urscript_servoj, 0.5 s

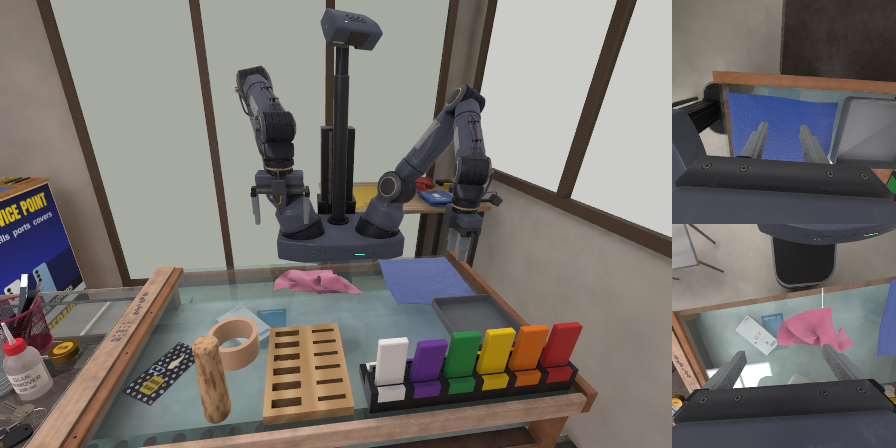R joints -51 11 -39 103 -14 74 17, 387 -182 1101, 0 0 -100, 0 100 0, 110. L joints 38 16 39 109 -34 63 -71, 402 285 1004, 0 0 -100, 100 3 0, 45. Torso joints 532. Base. Camera 1122 -107 1405, -91 8 -40, 8 100 2
servoj([-0.8921, 0.1835, -0.6740, 1.7939, -0.2367, 1.2909, 0.2967]) # right
rq_move(0) # right
servoj([0.6564, 0.2788, 0.6768, 1.8962, -0.5922, 1.1038, -1.2416]) # left
rq_move(151) # left
set_torso([0.532])
set_base([0.000, 0.000, 0.0000])

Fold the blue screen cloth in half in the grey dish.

servoj([-0.8938, 0.2497, -0.6128, 1.8031, -0.2046, 1.2436, 0.1774]) # right
rq_move(102) # right
servoj([0.6556, 0.2898, 0.6699, 1.9061, -0.6039, 1.0863, -1.2329]) # left
